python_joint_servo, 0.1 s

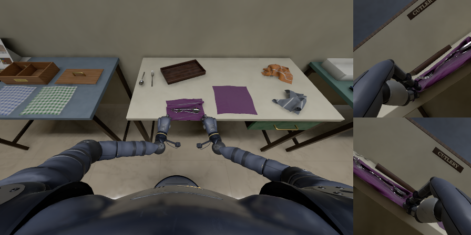R joints 16 39 -67 84 -86 -46 132, 536 -175 848, 75 14 -64, 63 12 77, 0, tips 13 44 124, 26 47 125, 7 52 127, -10 40 58, -21 40 53. L joints 36 24 -98 80 -61 -68 124, 539 49 852, 76 -12 -64, -63 10 -77, 0, tips 15 -39 125, 26 -48 125, 6 -49 127, -10 -41 57, -22 -41 51. Torso joints 825. Base. Head 0 57. Camera 119 0 1523, 54 0 -84, 0 -100 0
right.servo_j([0.276, 0.674, -1.165, 1.464, -1.494, -0.806, 2.312])
right.gripper.move(0.000)
right.move_thumb(0.013, 0.044, 0.124)
right.move_index(0.026, 0.047, 0.125)
right.move_middle(0.007, 0.052, 0.127)
right.move_ring(-0.010, 0.040, 0.058)
right.move_little(-0.021, 0.040, 0.053)
left.servo_j([0.631, 0.415, -1.712, 1.392, -1.071, -1.195, 2.157])
left.gripper.move(0.000)
left.move_thumb(0.015, -0.039, 0.125)
left.move_index(0.026, -0.048, 0.125)
left.move_middle(0.006, -0.049, 0.127)
left.move_ring(-0.010, -0.041, 0.057)
left.move_little(-0.022, -0.041, 0.051)
torso.move(0.825)
base.move(0.000, 0.000, 0.000)
head.move(0.000, 1.001)

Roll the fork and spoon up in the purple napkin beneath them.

right.servo_j([0.277, 0.673, -1.165, 1.461, -1.493, -0.804, 2.313])
right.move_thumb(0.019, 0.071, 0.111)
right.move_index(0.019, 0.035, 0.119)
right.move_middle(0.004, 0.035, 0.117)
right.move_ring(-0.010, 0.043, 0.056)
right.move_little(-0.021, 0.041, 0.051)
left.servo_j([0.631, 0.414, -1.712, 1.388, -1.069, -1.193, 2.158])
left.move_thumb(0.019, -0.072, 0.110)
left.move_index(0.019, -0.034, 0.118)
left.move_middle(0.005, -0.033, 0.117)
left.move_ring(-0.010, -0.043, 0.056)
left.move_little(-0.022, -0.042, 0.051)
base.move(0.000, 0.000, -0.001)
